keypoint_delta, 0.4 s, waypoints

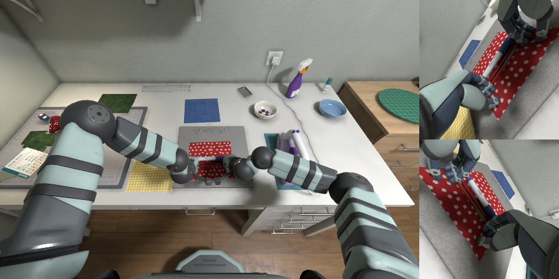R 77 670 356, 1 100 0, -22 0 98, 13, tips 13 27 105, 18 52 105, 3 53 106, -11 52 102. L -63 670 347, 1 100 0, -12 0 -99, 12, tips 13 -28 104, 17 -53 105, 4 -51 105, -10 -52 102. Base. Head 0 52. Camera 815, 0 79 61, 100 0 0

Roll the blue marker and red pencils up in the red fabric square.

R500502485502500496500500504t499498500i500501501m500500500r500500500 L500501487499501494500501503t500501500i501501500m500501500r500500500 B500500500
